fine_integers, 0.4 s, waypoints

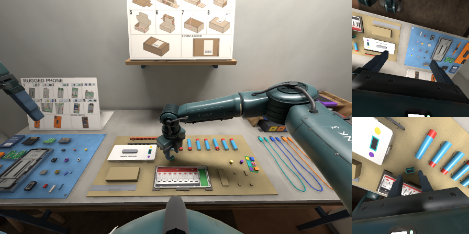R 422 17 54, 0 0 -100, 68 -73 0, 40. L 346 402 321, 0 0 -100, 0 100 0, 110. Base. Head 0 38. Camera 116 0 494, 79 0 -61, 0 -100 0
42192,1693,5426,-29190,-11523,15,4000,34550,40230,32091,4,-31392,24,11000,0,0,0,-5,6613

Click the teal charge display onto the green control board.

42293,1993,5426,-29139,-11650,15,4000,34551,40166,32088,5,-31392,31,11000,-2,1,0,15,6600
